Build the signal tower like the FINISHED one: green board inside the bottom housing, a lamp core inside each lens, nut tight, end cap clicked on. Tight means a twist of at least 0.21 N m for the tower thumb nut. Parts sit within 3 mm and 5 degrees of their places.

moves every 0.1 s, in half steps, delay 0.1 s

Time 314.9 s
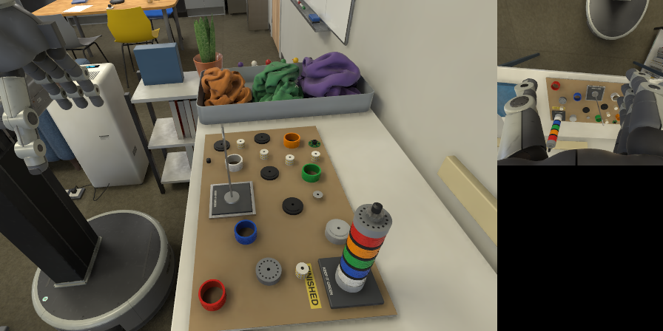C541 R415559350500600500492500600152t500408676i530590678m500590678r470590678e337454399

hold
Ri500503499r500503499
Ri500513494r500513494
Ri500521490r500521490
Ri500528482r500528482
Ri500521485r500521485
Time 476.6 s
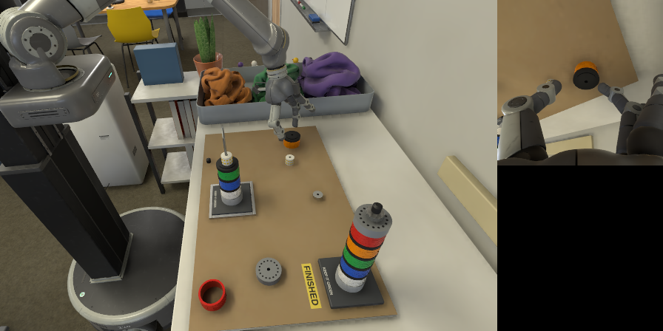C541 R525634449520597484560501580067t500453675i530624657m500544678r470623659e433515490

hold
R499500498
hold
hold
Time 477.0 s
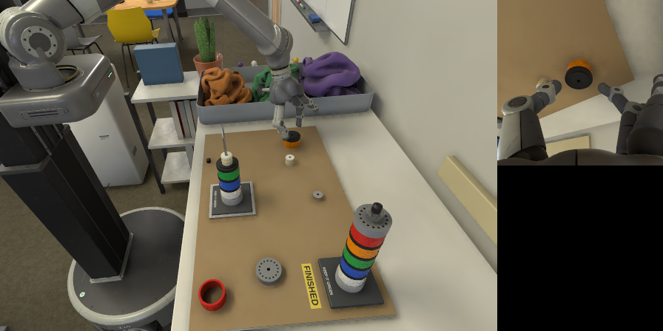C541 R526635450521597485560500580067t500453675i530624657m500544678r470623659e433515490

R499500498500502500500
hold
hold
hold
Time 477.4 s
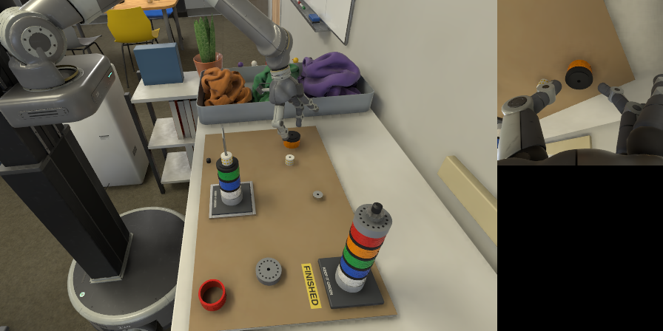C541 R526635450521597484560500580067t500453675i530624657m500544678r470623659e433516490

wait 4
R500514500
R500530500
R500536500
R502532499t500504500m500496500r500502498
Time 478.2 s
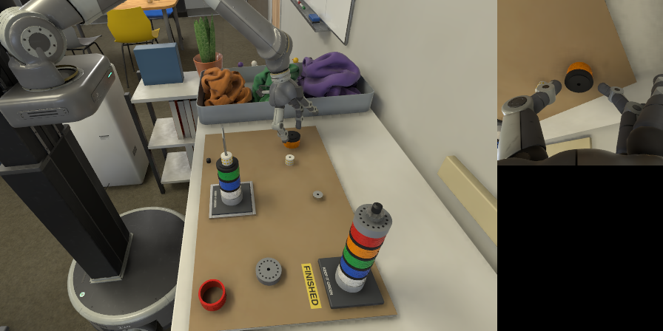C541 R526638450520597484560500580067t500453675i530624657m500544678r470623659e434518490

R499528498t500502501i500500501
R500522500t500507500i500496504m500490499r500499501
R500510500t500501500i500501500m500498500r500502498
Rt500507499i500497503m500490498r500501499
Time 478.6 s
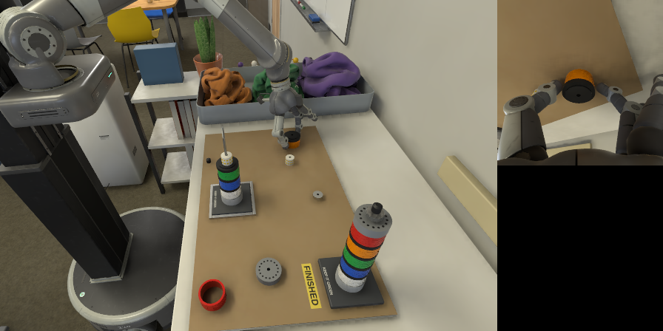C541 R526645450520597484560500580058t500457676i530623658m500538678r470621660e436521489

Rt500504500i500502498m500497500r500503497
Rt500504500m500496500
Rt500501500i500502498
Rt500506499i500499501m500489498r500501499
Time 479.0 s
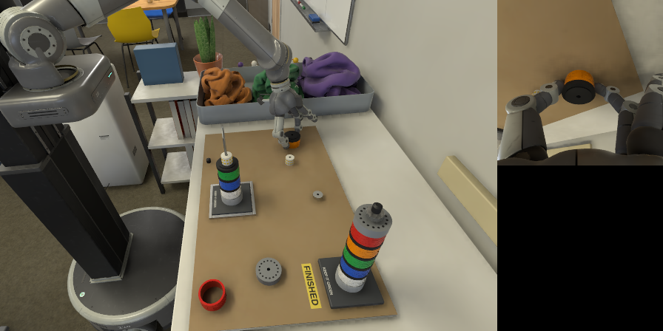C541 R526645450521597484560500580052t500460676i530622660m500535678r470621661e436521489

Rt500511498i500495504m500481496r500497503
Rt500513497i500492506m500480494r500493506
Rt500515497i500491507m500480495r500492506
Ri500492506r500492506
Ri500492505r500494504
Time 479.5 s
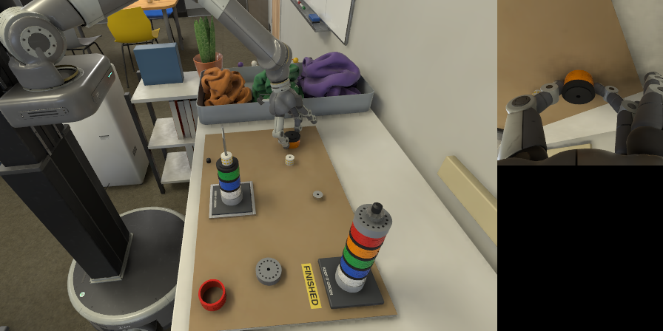C541 R526645450521597484560500580049t500461675i530613667m500533677r470613667e436521489

Ri500492505r500494504
hold
R500498500i500493504r500495503
R499480498
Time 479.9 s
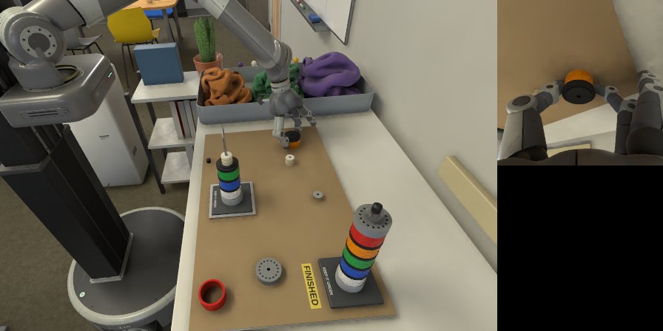C541 R526645450521597484560500580049t500461675i530605672m500533678r470607671e436521489

R496460495500498500500e488474502
R481442475500496500500i500496502m500479494r500497502e484452495
R465434453502494499500e483428480
R460428442502492499500
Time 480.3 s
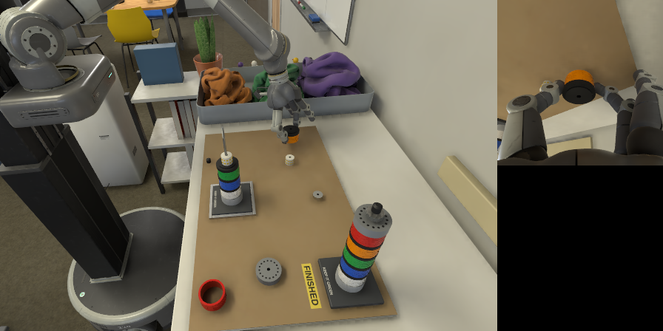C541 R522633444522597486558499582049t500461675i530599674m500533678r470603673e433510488

R456426437502492499500i500497501r500499500
R456428437501494502500
R455428435501494502500
R457426434500494500500i500498501r500497501e469430458
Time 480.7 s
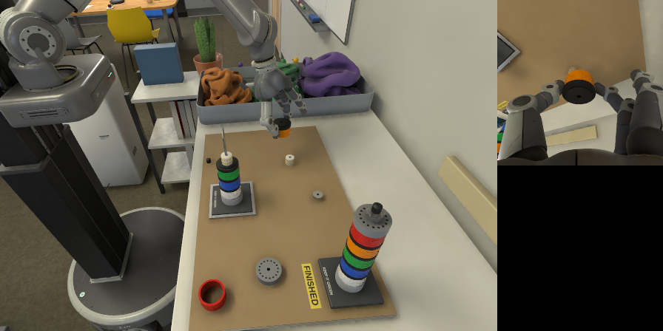C541 R514619432523597488553498584049t500461675i530597676m500533678r470602673e429496480

R457426434500494500500e465436459
R458426436501494502500r500496502e465440459
R457426434501494502500r500496502e463442458
R455428435500494500500e460444454
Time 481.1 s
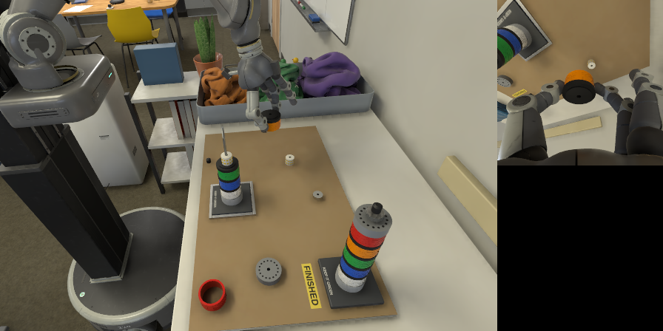C541 R503600416524597490548497588049t500461675i530595676m500533678r470598675e419476468

R453430435502494499500e455446454
R449432435503494501500
R444436434501492502500r500498500
R441440435500492500500
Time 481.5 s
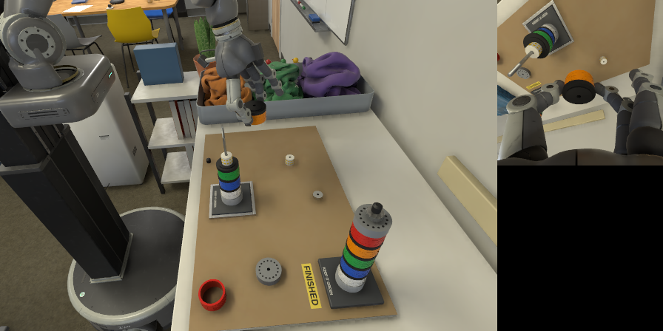C541 R493587403525596493544495590049t500461675i530595676m500533678r470596676e411467459

R435448437500494500500
R436470441501494502500e456470456
R444494447501494502500e473482463
R465518463500496500500e497496478
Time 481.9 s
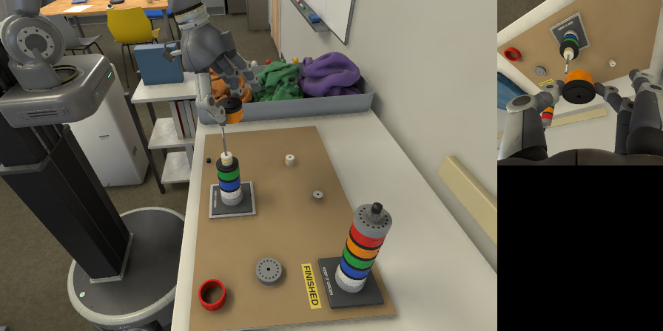C541 R478578389526596495538495592049t500461675i530595676m500533678r470594676e397457445

R484534482
R496538495
R499534498
R499518498
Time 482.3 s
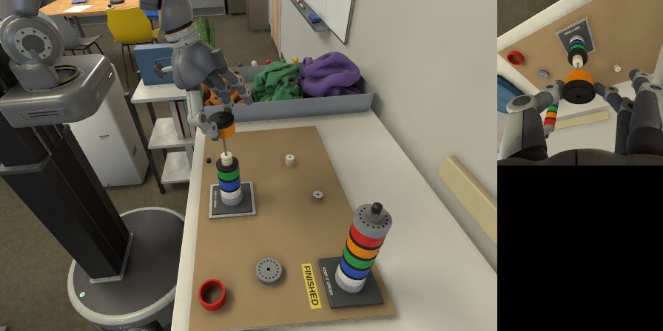C541 R476586386526596495537495593049t500461675i530595676m500533678r470594676e402458443

R500506500
hold
hold
hold
R499500503502500499500
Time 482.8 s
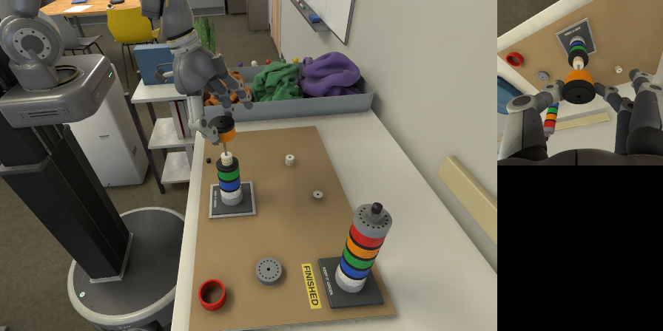C541 R476587386526596495537495593049t500461675i530595676m500533678r470594676e402459443

R499502504
R501506502502500499500
R500508500
R500510500
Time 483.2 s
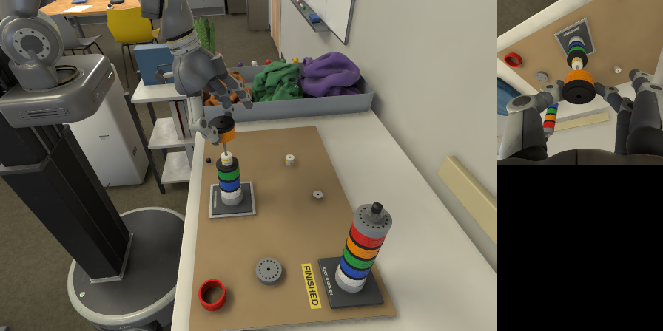C541 R476588387526596496537493593049t500461675i530595676m500533678r470594676e403459443

R500510500
R500506500
hold
hold
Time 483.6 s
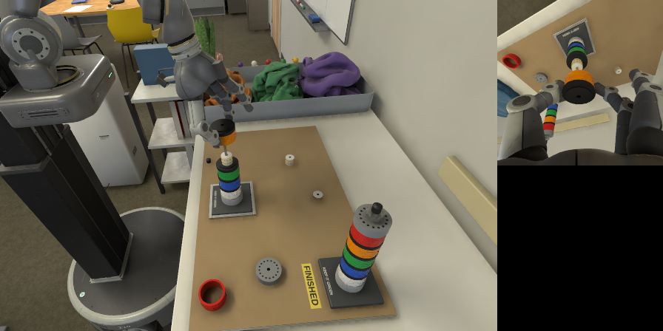C541 R476590387526596496537493592049t500461675i530595676m500533678r470594676e404459442

R497514499
R497528499
R499534498
R501534497
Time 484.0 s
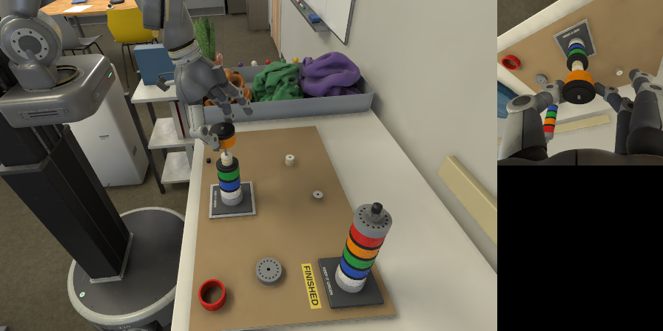C541 R476594386526596496537493593049t500461675i530595676m500533678r470594676e407461441

R500530500497500499500
R500528500496500499500e519512506
R499526503496500501500
R501526502496500501500
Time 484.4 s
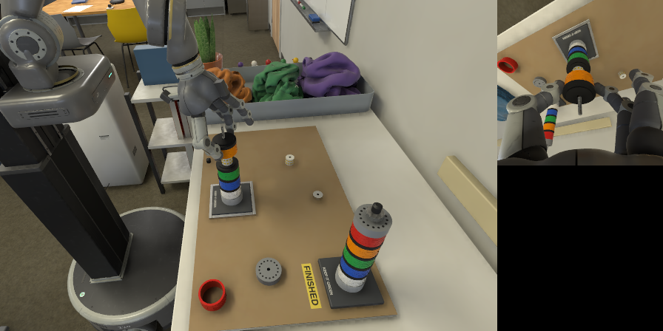C541 R476600386526596495537495593049t500461675i530595676m500533678r470594676e411463442

R500524500496500501500
R497526499t500510498m500484496
R501524502498500501500t500503500m500494499
R500520500t500499500m500501500
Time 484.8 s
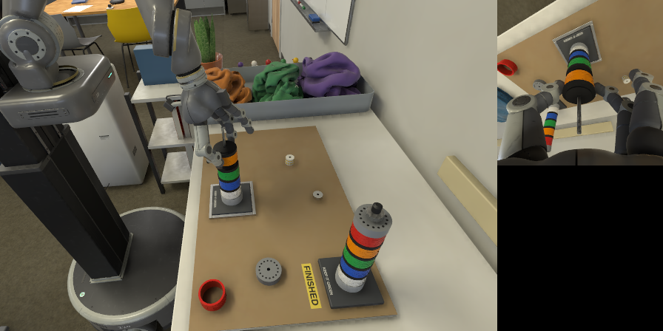C541 R476607386525596492538498593050t500461675i530595676m500534678r470594676e416466442

R500512500498500501500t500498500m500502500
Rt500497500m500503500
Rt500496500m500504500
Rt500494500i500514492m500507500r500514493
